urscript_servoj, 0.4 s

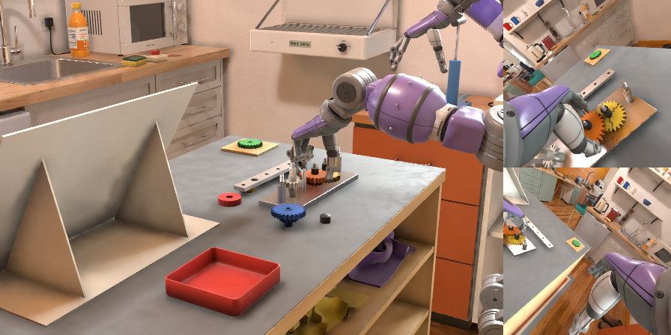R joints 156 17 -79 126 -87 100 -71, 353 38 215, 0 0 -100, 100 0 0, 96, tips 15 -12 123, 21 106 124, 4 106 125, -13 107 122. L joints 64 75 -21 100 84 -67 -8, 518 389 41, 0 0 -100, -92 39 0, 57, tips 15 -9 125, 24 -81 125, 6 -81 125, -10 -40 60. Torso joints 351. Base. Camera 189 1698 489, 32 -90 -31, -94 -34 -1
servoj([2.7187, 0.2884, -1.3871, 2.1956, -1.5132, 1.7381, -1.2336]) # right
rq_move(0) # right
set_thumb([0.015, -0.012, 0.123]) # right
set_index([0.021, 0.106, 0.124]) # right
set_middle([0.004, 0.106, 0.125]) # right
set_ring([-0.013, 0.107, 0.122]) # right
servoj([1.1207, 1.3126, -0.3707, 1.7487, 1.4718, -1.1752, -0.1361]) # left
rq_move(105) # left
set_thumb([0.015, -0.009, 0.125]) # left
set_index([0.024, -0.081, 0.125]) # left
set_middle([0.006, -0.081, 0.125]) # left
set_ring([-0.010, -0.040, 0.060]) # left
set_torso([0.351])
set_base([0.000, 0.000, 0.0000])

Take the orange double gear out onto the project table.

servoj([1.2331, 1.2966, -0.3566, 1.7452, 1.4818, -1.2966, -0.1167]) # left
rq_move(144) # left
set_thumb([0.016, -0.025, 0.123]) # left
set_index([0.023, -0.074, 0.125]) # left
set_middle([0.006, -0.075, 0.124]) # left
set_ring([-0.010, -0.041, 0.057]) # left
set_base([0.000, 0.000, 0.0001])
